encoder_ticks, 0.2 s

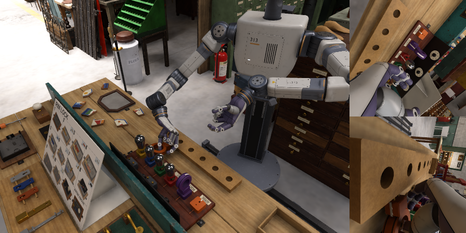R joints 27 36 -19 89 75 -59 -110, 648 -241 29, 78 5 -63, -15 98 -10, 24, tips 15 27 124, 24 66 125, 6 66 125, -10 40 66, -22 39 60. L joints 91 29 -101 115 17 -56 -101, 609 -40 240, 80 -55 24, -27 3 96, 45, tips 15 -17 124, 24 -76 125, 7 -77 126, -10 -40 66, -21 -39 59. Torso joints 706. Base. Camera 1260 206 794, -67 -42 -61, -49 87 -6
2360,2455,1835,3058,2901,1372,802,24,15,27,124,24,66,125,6,66,125,-10,40,66,-22,39,60,3080,2375,902,3355,2241,1415,893,45,15,-17,124,24,-76,125,7,-77,126,-10,-40,66,-21,-39,59,706,0,0,2048

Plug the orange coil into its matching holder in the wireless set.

2360,2455,1835,3056,2902,1372,800,15,15,33,124,24,62,125,6,61,125,-10,40,66,-21,39,60,3080,2375,902,3355,2240,1415,893,45,15,-16,124,24,-76,125,7,-77,126,-10,-40,66,-21,-39,59,706,0,0,2048
